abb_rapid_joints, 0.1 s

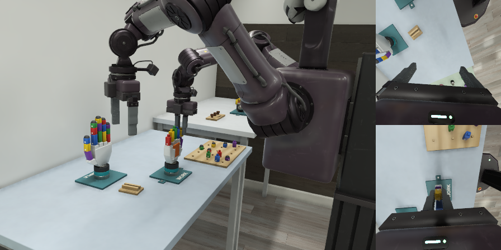R joints 124 16 -121 89 -70 33 62, 517 -73 161, 0 0 -100, -99 -14 0, 17. L joints 160 43 -147 105 -81 43 -163, 444 311 270, 0 -1 -100, -91 41 0, 110. Torso joints 626. Base. Camera -105 860 466, 52 -82 -24, -84 -54 5
T_ROB_R: MoveAbsJ [124.3,15.6,-120.6,88.9,-70.4,33.0,62.1], vmax, fine, tool0;
T_ROB_R: g_MoveTo 16.9;
T_ROB_L: MoveAbsJ [160.3,43.2,-146.8,105.2,-80.7,42.9,-163.3], vmax, fine, tool0;
T_ROB_L: g_MoveTo 110.0;
Set_torso [626.0];
Set_base [0.0,0.0,0.0];

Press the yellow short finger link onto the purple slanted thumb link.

T_ROB_R: MoveAbsJ [123.7,15.8,-120.6,89.3,-70.0,32.3,62.4], vmax, fine, tool0;
T_ROB_R: g_MoveTo 0.2;
